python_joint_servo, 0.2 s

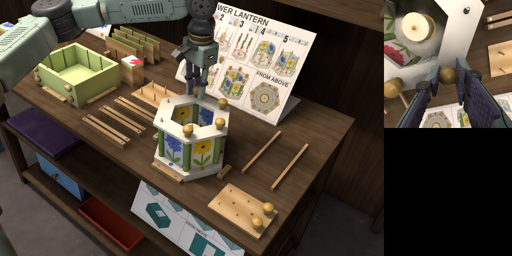R joints -4 96 80 88 85 100 133, 651 -360 164, 0 0 -100, 62 78 0, 23. Torso joints 621. Camera -140 -526 701, 75 17 -64, 25 -97 4
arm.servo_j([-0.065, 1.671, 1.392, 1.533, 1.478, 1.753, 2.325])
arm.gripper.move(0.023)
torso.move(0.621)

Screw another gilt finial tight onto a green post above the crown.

arm.servo_j([-0.066, 1.663, 1.384, 1.538, 1.486, 1.760, 2.802])
arm.gripper.move(0.000)
